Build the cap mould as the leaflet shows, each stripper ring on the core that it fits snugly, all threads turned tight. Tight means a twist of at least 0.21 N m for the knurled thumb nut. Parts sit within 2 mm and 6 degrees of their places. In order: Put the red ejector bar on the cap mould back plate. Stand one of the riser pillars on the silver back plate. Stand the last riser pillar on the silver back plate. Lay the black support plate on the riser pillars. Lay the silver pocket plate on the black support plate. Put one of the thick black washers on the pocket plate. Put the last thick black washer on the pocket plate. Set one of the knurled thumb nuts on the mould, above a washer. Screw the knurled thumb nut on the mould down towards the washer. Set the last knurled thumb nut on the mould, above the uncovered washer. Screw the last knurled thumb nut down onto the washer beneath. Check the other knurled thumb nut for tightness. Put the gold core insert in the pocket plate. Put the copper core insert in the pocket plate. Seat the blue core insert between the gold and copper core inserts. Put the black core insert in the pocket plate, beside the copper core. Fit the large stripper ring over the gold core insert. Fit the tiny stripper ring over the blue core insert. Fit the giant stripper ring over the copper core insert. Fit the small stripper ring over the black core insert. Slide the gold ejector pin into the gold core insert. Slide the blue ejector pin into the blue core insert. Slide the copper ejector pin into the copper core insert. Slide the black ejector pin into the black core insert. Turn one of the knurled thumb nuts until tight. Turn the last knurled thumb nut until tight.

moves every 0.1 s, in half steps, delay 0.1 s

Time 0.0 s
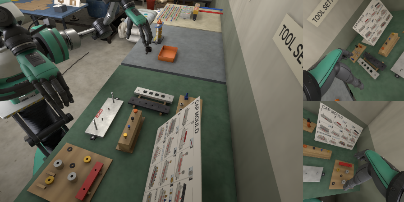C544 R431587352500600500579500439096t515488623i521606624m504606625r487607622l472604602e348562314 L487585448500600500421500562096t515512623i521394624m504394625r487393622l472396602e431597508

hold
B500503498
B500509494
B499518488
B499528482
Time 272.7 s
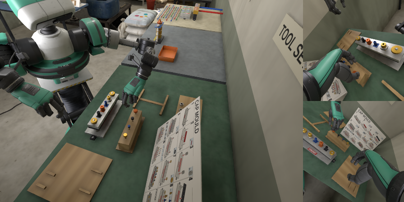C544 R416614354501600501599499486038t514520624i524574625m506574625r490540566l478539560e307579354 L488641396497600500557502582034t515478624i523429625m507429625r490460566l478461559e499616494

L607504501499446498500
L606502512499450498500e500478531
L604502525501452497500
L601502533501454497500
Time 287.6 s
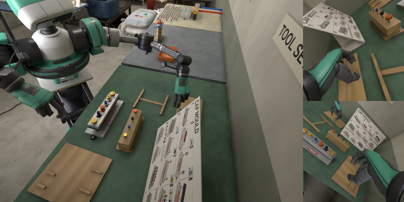C544 R416614354501600500599499486038t514520624i524574625m506574625r490540566l478539560e307579354 L547653413499600499500501600043t515482625i524424626m506424625r490459566l479461559e498613500

L580518501501470497500
L557526499499480498500
L530524498499490498500
L510518497501496497500
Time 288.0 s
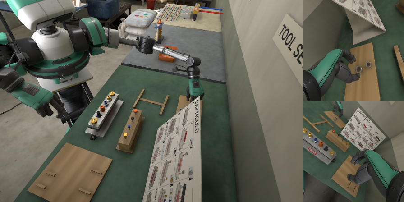C544 R416614354501600500599499486038t514520624i524574625m506574625r490540566l478539560e308579354 L563657414499600499480500598043t515482625i524424626m506424625r490459566l479461559e499615493

L499510498
L497504499
hold
hold
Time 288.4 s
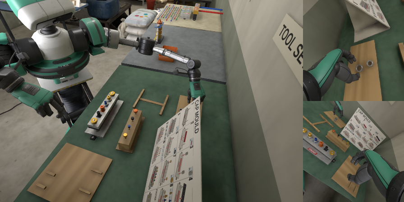C544 R416614354501600501599499486038t514520624i524574625m506574625r490540566l478539560e308579354 L563660414500600500479500598043t515482625i524424626m506424625r490459566l479461559e499615493

hold
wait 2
L497514499498500501500
L497528499
L497532499
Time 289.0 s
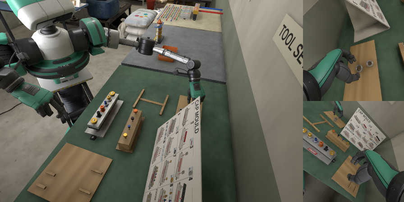C544 R416614354501600501599499486038t514520624i524574625m506574625r490540566l478539560e308579354 L563662414499600499480501598043t515482625i524424626m506424625r490459566l479461559e499617493

L500528500
L500516500
hold
hold
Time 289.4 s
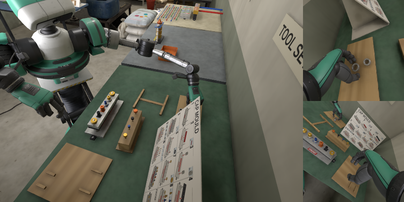C544 R416614354501600501599499486038t514520624i524574625m506574625r490540566l478539560e308579354 L563666413499600499480501598043t515482625i524424626m506424625r490459566l479461559e498618493

Lt500497500i500503500m500503500
Lt500494500i500505500m500505500
Li500505500m500505500
Lt500495500i500505500m500505500
Lt500495500i500505500m500505500
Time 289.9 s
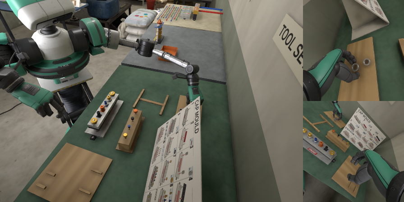C544 R416614354501600501599499486038t514520624i524574625m506574625r490540566l478539560e308579354 L563666413499600499480501598033t515477625i524429626m506429625r490459566l479461559e498618493

Lt500495500i500506500m500505500
Lt500495500i500506500m500505500
Lt500500499i500501500m500502500
Lt501495498i500502499m500502499r500500499
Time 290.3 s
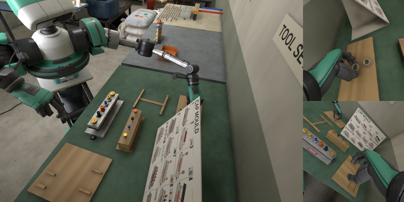C544 R416614354501600501599499486038t514520624i524574625m506574625r490540566l478539560e308579354 L563666413500600499480501598025t515474625i524434626m506434626r490459566l479461559e498618493

Lt501490497i499503498m500503498r500500497l500500498
Lt501486497i499505498m500504498
Lt501488497m500505498r500500497l501500497
Li499506499r500500497
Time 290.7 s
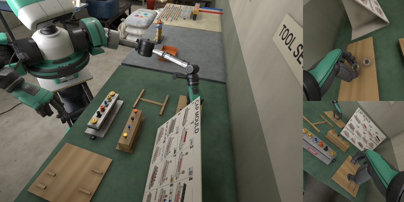C544 R416614354501600501599499486038t514520624i524574625m506574625r490540566l478539560e308579354 L563666414499600499480501598023t515472624i524434625m506433625r490459564l479461558e498618493

Ll501499498
Lr500500497l500500498
L498496501
L494482501501502502500r500500497l500500498
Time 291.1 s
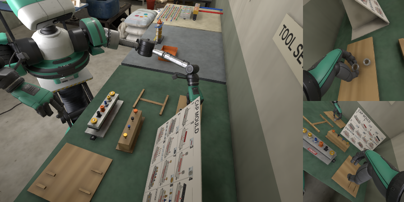C544 R416614354501600501599499486038t514520624i524574625m506574625r490540566l478539560e308579354 L563666413499600499480501598023t515472624i524434625m506433625r490460560l479460555e498618493

L483464502501506502500
L455456504500518500500r500499497l500499498
L426458507500530500500
L409466509500538500500
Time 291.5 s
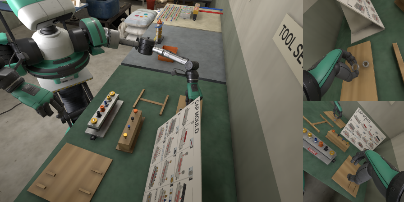C544 R416614353501600501599499486038t514520624i524574625m506574625r490540566l478539560e308579354 L556659414499600500489500599023t515472624i524434625m506433625r490459558l479460553e498615499

L402472508498540501500r499499499l500499499
L399476503499540503500
L398476496499540503500
L397476490500538500500t500490498r500498499l500499499e497484517
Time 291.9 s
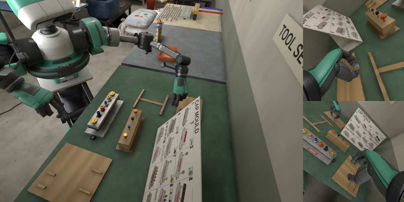C544 R416614354501600501599499486038t514520624i524574625m506574625r490540566l478539560e308579354 L535653415500600499518501598023t515472624i524434625m506433625r490458556l478459552e496612508

L397476486500536500500e501486506
L401476480499536503500
L400478473499536503500
L401478471500534500500
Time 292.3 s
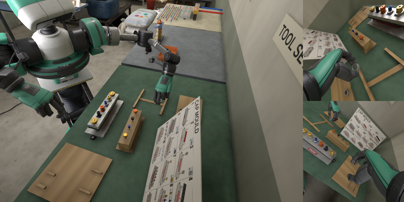C544 R416614354501600501599499486038t514520624i524574625m506574625r490540566l478539560e308579354 L513648411500600499544501590023t515472624i524434625m506434625r490457556l478458551e497611507

L403478470500532500500
L405478469499534503500
L403478470499534503500
L401478471498536501500
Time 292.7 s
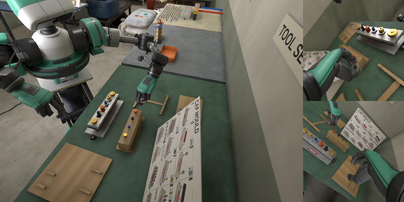C544 R416614354501600500599499486038t514520624i524574625m506574625r490540566l478539560e308579354 L492644404500600499565501576023t515472624i524434625m506434625r490457556l478458551e498615499

L400478473500540500500e506514439
L402478477500544500500
L402478481498548501500
L399482485499552503500
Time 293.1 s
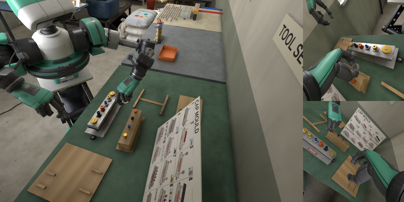C544 R416614354501600500599499486038t514520624i524574625m506574625r490540566l478539560e308579354 L471639398500600499586501552023t515472624i524434625m506434625r490457556l478458551e499618484

L403486488501554502500
L415500490500548500500
L432514493500538500500
L461518497500522500500
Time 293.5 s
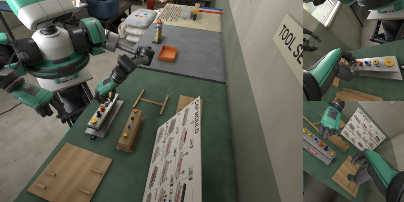C544 R416614353501600501599499486038t514520624i524574625m506574625r490540566l478539560e308579354 L451638395499600499599501516023t515472624i524434625m506434625r490457556l478458551e496622469

L484518499499510503500
L496514502
L500508500500500500500
hold
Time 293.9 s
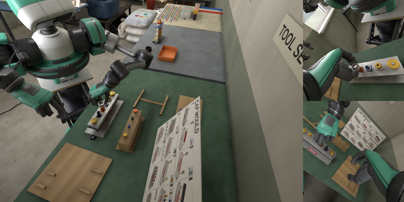C544 R416614354501600501599499486038t514520624i524574625m506574625r490540566l478539560e308579354 L447642395498600499600502509023t515472624i524434625m506434625r490457556l478458551e495624468

L500500500
hold
hold
hold
L500504500503500501500
